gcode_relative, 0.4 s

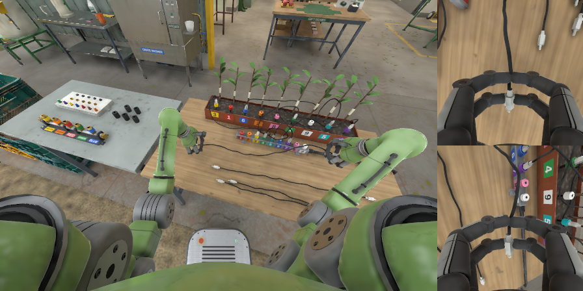R 447 -493 976, 43 2 -90, 85 -33 40, 0, tips 21 -7 129, 18 6 131, -18 10 129, -18 -14 130. L 531 99 908, 17 -30 -94, -97 12 -22, 0, tips 19 7 128, 18 -5 128, -18 -12 128, -18 12 127. Base. Head 0 55. Camera 104 -1 1524, 57 0 -82, 0 -100 0

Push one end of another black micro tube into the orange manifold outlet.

T1 G91 G1 X70.2 Y48.2 Z52.7 A11.9 B-14.4 C-1.0 S0.0
T1 M100 (thumb) -0.2 1.0 -0.3
T1 M100 (middle) 0.0 -0.8 -1.2
T1 M100 (ring) 0.0 1.3 -1.4
T2 G91 G1 X25.6 Y-79.3 Z58.1 A-19.8 B-3.6 C7.1 S0.0
